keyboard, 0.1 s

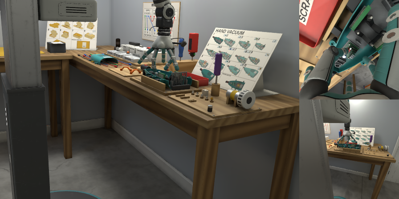R 69 248 1451, 0 100 0, -97 0 -23, 107, tips 0 -16 147, 112 -36 129, 30 42 150, -69 95 129, -110 -36 130. Base. Camera 1179, 1 27 96, 100 -4 0

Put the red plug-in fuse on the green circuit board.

> x7 middle -5 -7 -1
